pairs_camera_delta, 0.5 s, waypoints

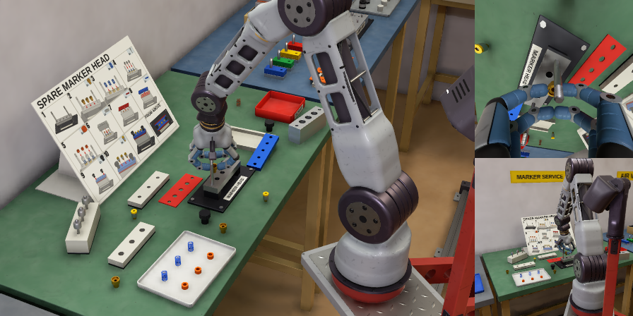R -60 14 1765, 0 64 77, -100 4 -3, 13, tips 18 -14 130, 18 14 131, -18 7 128, -18 -7 128. Base. Camera 1078, 0 -83 -56

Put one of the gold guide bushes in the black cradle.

position x=+6 y=+12 z=+1 rotation rx=+0.6 ry=-0.2 rz=+0.0 grip=-13 thumb thumb_x=+0 thumb_y=+4 thumb_z=-2 index index_x=+0 index_y=-7 index_z=-4 middle middle_x=+0 middle_y=+0 middle_z=-1 ring ring_x=+0 ring_y=+0 ring_z=-1 | base forward=+0 left=+0 turn_left=+0.0
